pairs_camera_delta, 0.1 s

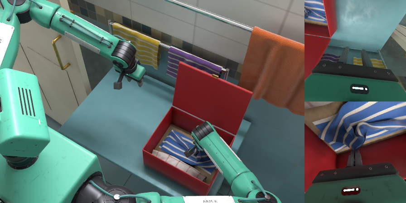R 233 173 1426, 21 27 94, -77 -55 33, 2. L -68 -80 1333, 14 38 91, -85 -43 31, 40. Base. Camera 1328, -1 -57 -82

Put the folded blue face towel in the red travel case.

R: position x=+0 y=-1 z=-1 rotation rx=+0.2 ry=+0.0 rz=+1.2 grip=-1 | L: position x=+6 y=+4 z=-2 rotation rx=+0.3 ry=+0.5 rz=+2.1 | base forward=+0 left=+0 turn_left=+0.0
